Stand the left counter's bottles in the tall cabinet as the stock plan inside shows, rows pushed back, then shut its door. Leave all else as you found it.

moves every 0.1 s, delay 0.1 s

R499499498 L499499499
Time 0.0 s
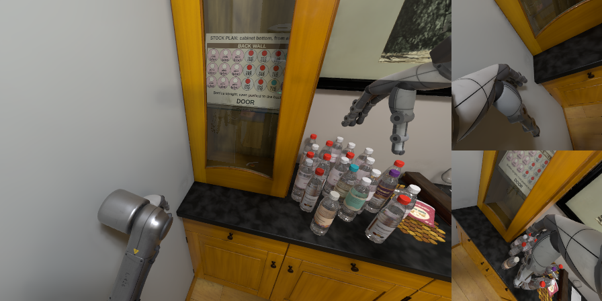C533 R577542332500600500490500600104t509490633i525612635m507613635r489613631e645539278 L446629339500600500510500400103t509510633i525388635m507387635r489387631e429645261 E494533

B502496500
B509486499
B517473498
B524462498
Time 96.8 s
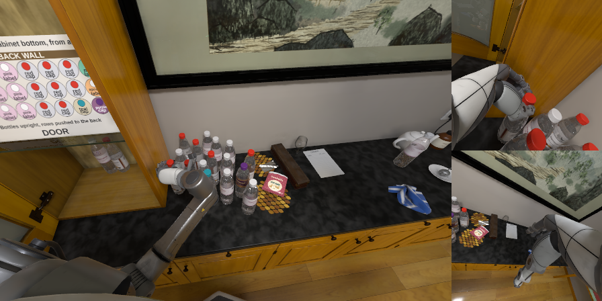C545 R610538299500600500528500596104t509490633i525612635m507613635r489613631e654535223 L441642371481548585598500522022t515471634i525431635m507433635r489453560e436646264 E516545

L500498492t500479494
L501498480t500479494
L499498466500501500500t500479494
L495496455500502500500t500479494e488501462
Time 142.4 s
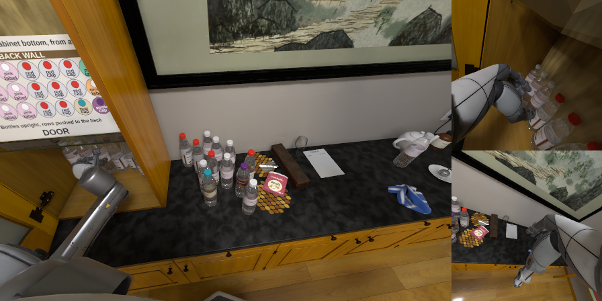C545 R610538299500600500528500596104t509490633i525612635m507613635r489613631e654535224 L367638372490550586599499513039t514477634i526422635m507422635r489457571e388630249 E516545

L548499472500507500500e512506475
L548499473499507500500e513505476
L548499473499507500500e514505477
L548499473500507499500e514505477
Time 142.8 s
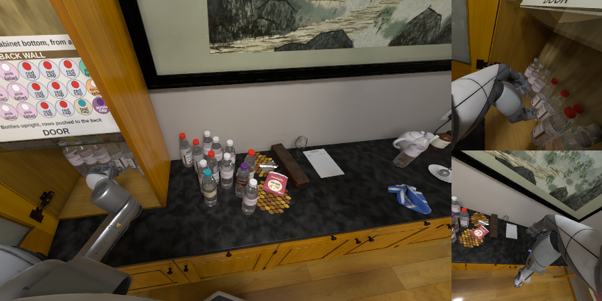C545 R610538299500600500528500596104t509490633i525612635m507613635r489613631e654535224 L388637361497551586600500503039t514477634i526422635m507422635r489457571e393633238 E516545

L548499473500507499500e515505479
L549500474500507500500e516505481
L550500477500507500500e517506484
L551499480499508500500e519506488
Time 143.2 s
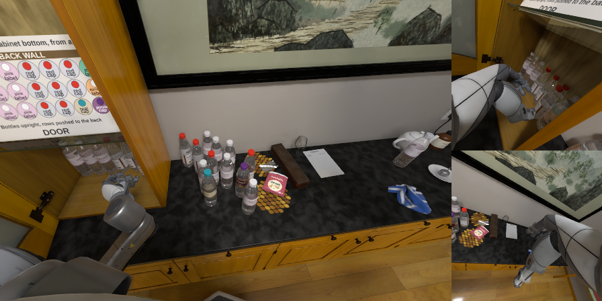C545 R610538299500600500528500596104t509490633i525612635m507613635r489613631e654535224 L409637350505552585600500494039t514477634i526422635m507422635r489457571e400635229 E516545

L552499486499508500500e520508496
L552499493500508499500e519509503
L547498503500509499500e517510513
L542498513499509500500e514510522
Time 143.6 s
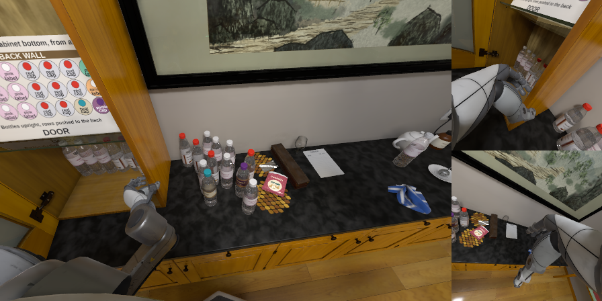C545 R610538299500600500528500596104t509490633i525612635m507613635r489613631e654535224 L431637345514552584599500483039t514478634i526422635m507422635r489457571e408638227 E516545

L536499524499510500500e510510532
L531498533500511500500e505507538
L523497542500512500500e498504544
L517497548500513500500e492500549
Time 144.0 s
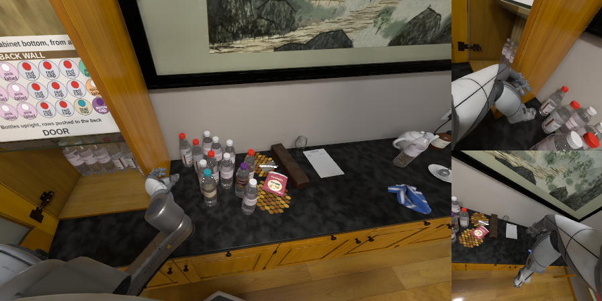C545 R610538299500600500528500596104t509490633i525612635m507613635r489613631e654535224 L447636357526553581595500469039t514478634i526422635m507422635r489457571e413642239 E516545

L512497552499514500500e488496550
L508496554499513500500e486491550
L505496554500513500500e485488549
L504496552500513500500e486486546
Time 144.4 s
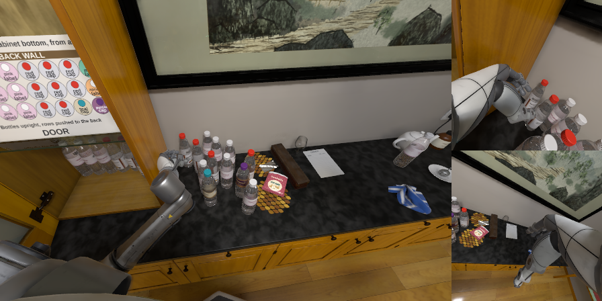C545 R610538299500600500528500596104t509490633i525612635m507613635r489613631e654535224 L453635379540554574588500452039t514478634i526422635m507422635r489457571e409641260 E516545

L503496544500511500500e489486539
L501496533500508500500e492488530
L499498517e496493517
L498498505
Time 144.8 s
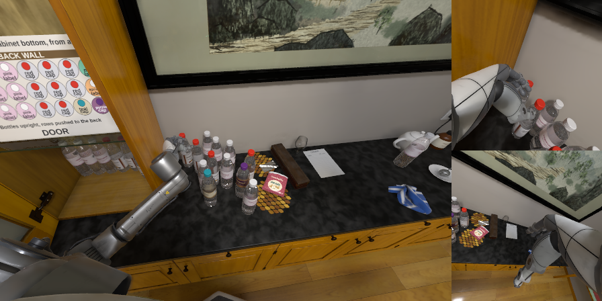C545 R610538299500600500528500596104t509490633i525612635m507613635r489613631e654535223 L455634396550555567580500440039t514478634i526422635m507422635r489457571e405635276 E516545

hold
hold
hold
hold
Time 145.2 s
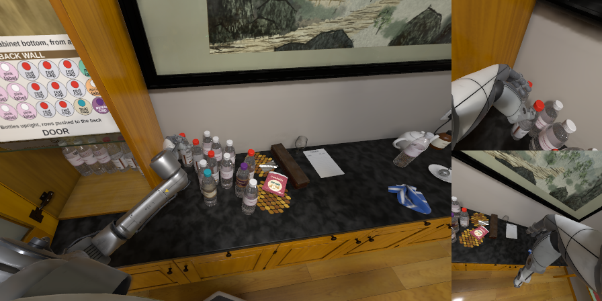C545 R610538299500600500528500596104t509490633i525612635m507613635r489613631e654535223 L455634396550554567580500440039t514478634i526422635m507422635r489457571e404635278 E516545

L499501500
hold
hold
hold
L504507508
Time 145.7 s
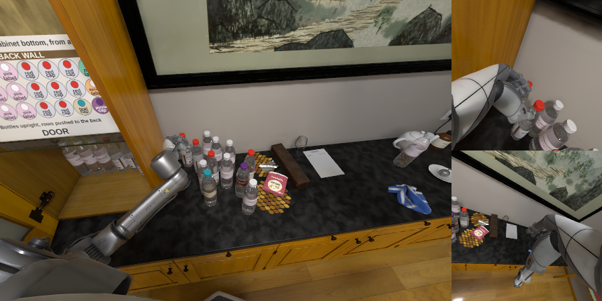C545 R610538299500600500528500596104t509490633i525612635m507613635r489613631e654535223 L455635397550554567580500440039t514478634i526422635m507422635r489457571e404635277 E516545

L509515518
L513520523
L513520523t500499500i500502500m500501500e518501517
L510516518t500498500i499501500m500500501
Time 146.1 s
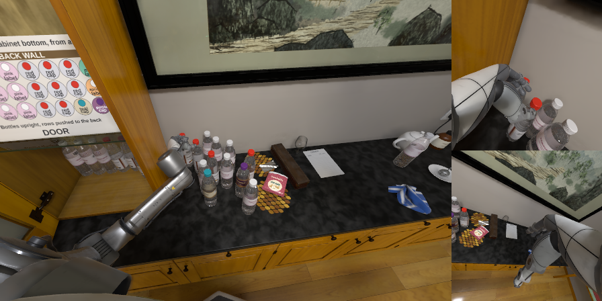C545 R610538299500600500528500596104t509490633i525612635m507613635r489613631e654535223 L459640403551554567580500440039t514478634i526422635m507422635r489457571e410636281 E516545

L506509510t500491499i499504499m500504499r500499499
L502504504t500498500i500501500m500501500r500500501
Lt500495499i500503499m500503499r500500499
Lt499503501i500499501m500499501r500500501
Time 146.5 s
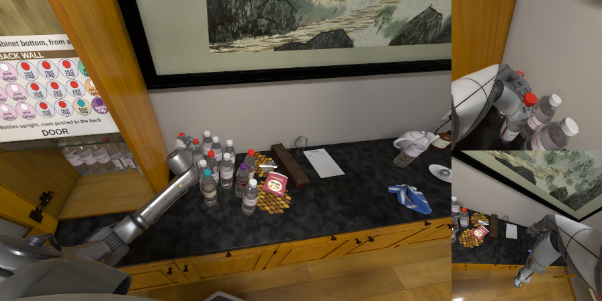C545 R610538299500600500528500596104t509490633i525612635m507613635r489613631e654535223 L462645409550554567580500440031t515472633i525425635m507424634r489456571e414636285 E516545

Lt500501501i500500501m500500501
Lt499503501i500503501m500503501
Li500505500m500508500
Lt500501500i500507500m500505500
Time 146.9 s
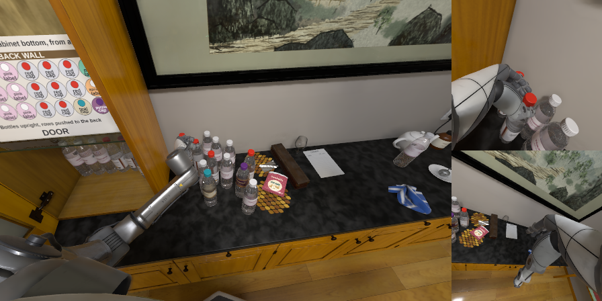C545 R610538299500600500528500596104t509490633i525612635m507613635r489613631e654535223 L462645409550554567580500440033t514474634i525425636m507424636r489456571e414636285 E516545

Li500506500m500506500
Lt500498500i500501500m500501500
Lt501492499i500502499m500503499r500500499
Lt501484496i499506497m499505497r500500497
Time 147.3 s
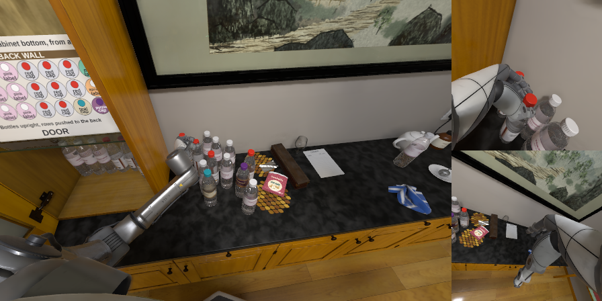C545 R610538299500600500528500596104t509490633i525612635m507613635r489613631e654535223 L462645409550554567580500440027t514475634i526431636m507432636r489456571e414636285 E516545

Lt502477494i498511497m499509496
Lt502479494i498511496r500500497
Lt501479494i498513496m500510496r500500497
L499497499t501479494r500500497
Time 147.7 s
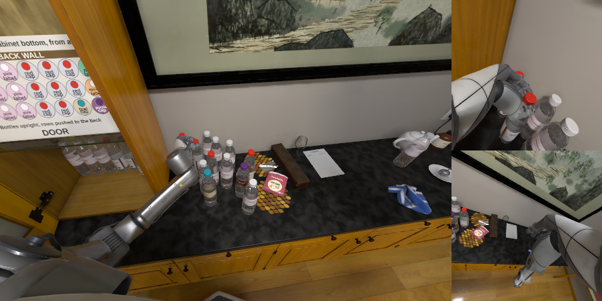C545 R610538299500600500528500596104t509490633i525612635m507613635r489613631e654535223 L462645409550554567580500440022t515471634i525430635m506433634r489456568e414636285 E516545

L499494499t501479494r500500497
L499490499t501478494r500499497
L499488499t501478493r500499497
L499491498t501478493m499509497r500499497
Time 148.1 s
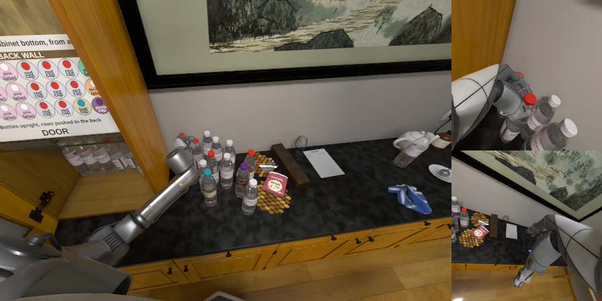C545 R610538299500600500528500596104t509490633i525612635m507613635r489613631e654535223 L462644409550555567580500440022t515471634i525431635m507434634r489456565e414636285 E516545

L499494498t501478493r500499497
Lt501478493
Lt501478493r500499498
Lt501478493r500499499
